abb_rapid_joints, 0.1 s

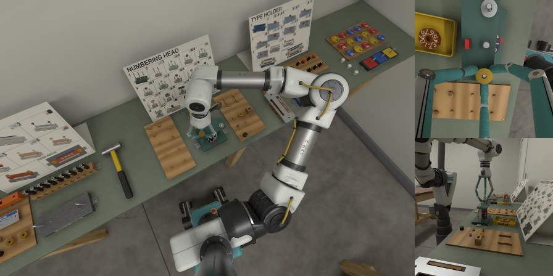R joints 136 42 -114 112 -63 84 81, 437 -109 125, 0 0 -100, -95 32 0, 23, tips 0 -18 199, 17 8 199, -15 10 199. Torso joints 251. Camera 142 -26 869, 34 -12 -93, -35 -94 0
MoveAbsJ [136.4,42.0,-113.6,112.2,-62.5,84.0,81.2], vmax, fine, tool0;
g_MoveTo 23.5;
Set_thumb [0.0,-17.8,198.8];
Set_index [16.5,8.0,199.1];
Set_middle [-15.4,9.8,198.9];
Set_torso [251.5];

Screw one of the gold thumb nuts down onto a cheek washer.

MoveAbsJ [139.0,41.6,-116.7,112.5,-61.0,82.2,104.5], vmax, fine, tool0;
g_MoveTo 8.9;
Set_thumb [0.0,-8.2,196.0];
Set_index [0.5,2.4,193.4];
Set_middle [-3.1,2.3,194.3];
